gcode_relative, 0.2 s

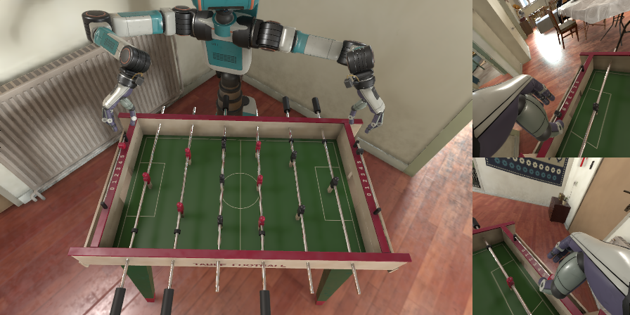R 645 -195 273, 30 24 -92, 64 -76 1, 43, tips 15 19 122, 21 77 123, 4 77 123, -12 78 120, -27 78 107. L 415 592 282, 18 -10 -98, -34 -94 4, 44, tips 15 -18 122, 21 -77 123, 4 -77 123, -12 -78 120, -28 -80 106. Camera 1161 332 978, -57 -14 -81, -27 96 3

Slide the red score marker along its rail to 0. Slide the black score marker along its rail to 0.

T1 G91 G1 X1.2 Y-20.2 Z-20.6 A2.5 B-1.1 C-5.4 S43.6
T2 G91 G1 X-1.2 Y21.6 Z-22.4 A-1.4 B0.0 C7.9 S43.9
